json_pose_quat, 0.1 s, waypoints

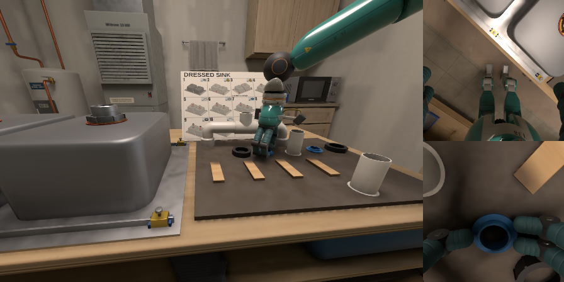R 331 -468 10, 0 0 -100, -8 100 0, 37, tips 0 -27 129, 12 26 130, -12 26 130. L 468 71 349, 0 0 -100, 0 -100 0, 126, tips 0 75 145, 12 -74 147, -12 -74 147. Base. Head -46 20. Camera 172 -67 196, 65 -67 -34, -72 -70 0
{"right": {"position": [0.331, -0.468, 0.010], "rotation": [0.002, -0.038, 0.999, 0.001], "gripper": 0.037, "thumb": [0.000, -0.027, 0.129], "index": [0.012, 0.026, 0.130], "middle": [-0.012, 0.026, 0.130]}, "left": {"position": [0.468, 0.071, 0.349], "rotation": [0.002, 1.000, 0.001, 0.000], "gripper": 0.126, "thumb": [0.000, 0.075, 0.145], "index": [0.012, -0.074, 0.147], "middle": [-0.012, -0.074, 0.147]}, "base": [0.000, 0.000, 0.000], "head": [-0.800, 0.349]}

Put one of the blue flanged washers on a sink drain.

{"right": {"position": [0.337, -0.460, 0.031], "rotation": [0.003, -0.041, 0.999, -0.003], "gripper": 0.021, "thumb": [0.000, -0.025, 0.128], "index": [0.012, 0.025, 0.130], "middle": [-0.012, 0.024, 0.129]}, "left": {"position": [0.468, 0.071, 0.348], "rotation": [0.000, 1.000, 0.000, 0.000]}, "head": [-0.794, 0.345]}
